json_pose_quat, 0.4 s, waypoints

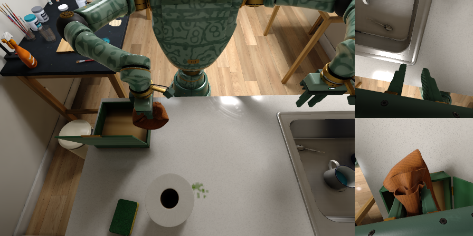R 522 -177 121, 1 1 -100, 100 2 1, 23. L 513 360 153, 0 -1 -100, -1 -100 1, 30. Base. Camera 858 -59 662, -50 -3 -87, 0 100 -3
{"right": {"position": [0.522, -0.177, 0.121], "rotation": [0.001, -0.700, -0.714, -0.009], "gripper": 0.023}, "left": {"position": [0.513, 0.360, 0.153], "rotation": [0.004, 1.000, -0.004, 0.002], "gripper": 0.030}, "base": [0.000, 0.000, 0.000]}

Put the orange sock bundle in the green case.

{"right": {"position": [0.515, -0.281, 0.111], "rotation": [0.002, -0.707, -0.708, -0.007], "gripper": 0.022}, "left": {"position": [0.514, 0.360, 0.153]}}
